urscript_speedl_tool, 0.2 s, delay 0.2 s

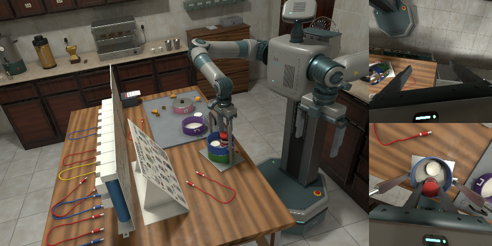R 117 786 1106, 0 100 0, -51 0 86, 52. L 389 609 755, 0 100 0, 50 0 -87, 128. Base. Camera 915, -6 53 84, 99 11 0

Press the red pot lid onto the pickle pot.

speedl(in_tool([0.001, -0.001, 0.012, 0.00, 0.00, 0.00]), a=5) # right
rq_move(170) # right
speedl(in_tool([0.000, 0.000, 0.000, 0.00, 0.00, 0.00]), a=5) # left
rq_move(0) # left
set_base([0.000, 0.000, 0.00])
